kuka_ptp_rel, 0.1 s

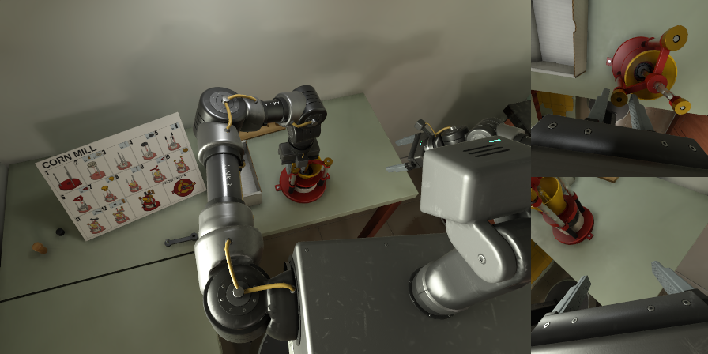R joints 71 50 -101 89 -30 4 -115, 586 -260 135, 31 54 -79, 87 -50 0, 108. L joints 88 9 -108 84 -71 0 -6, 532 85 174, 0 0 -100, 14 -99 0, 35. Torso joints 873. Base. Camera -38 243 1128, 49 -6 -87, -7 -100 2

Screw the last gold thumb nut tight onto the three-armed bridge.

R: PTP_REL {A1 -0.27, A2 -0.16, A3 -0.06, A4 -0.33, A5 0.26, A6 0.05, A7 -0.19}
L: PTP_REL {A1 -0.38, A2 -0.06, A3 0.00, A4 -0.45, A5 0.14, A6 -0.07, A7 11.29}
SET_torso({t1 2.7})
